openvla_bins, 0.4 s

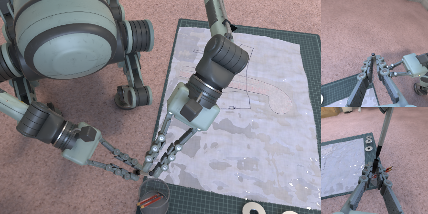R -65 148 699, 82 50 29, -42 86 -30, 11. L -12 111 577, -51 83 23, -86 -49 -14, 10. Camera 850, 2 -62 -79

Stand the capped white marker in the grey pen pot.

131 125 115 128 128 128 1 128 128 128 128 128 128 1
